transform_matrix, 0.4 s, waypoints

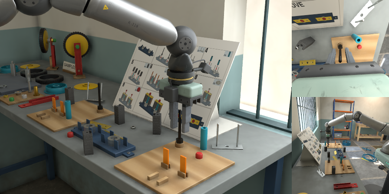R 611 -397 828, 0 0 -100, 0 -100 0, 30. Camera -54 -1015 1196, 63 71 -30, 75 -67 -1
matrix: 1.000 0.000 -0.001 0.611 0.000 -1.000 0.001 -0.397 -0.001 -0.001 -1.000 0.828; gripper: 0.030

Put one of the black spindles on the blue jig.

matrix: 1.000 0.000 0.000 0.611 0.000 -1.000 0.000 -0.397 0.000 0.000 -1.000 0.832; gripper: 0.000
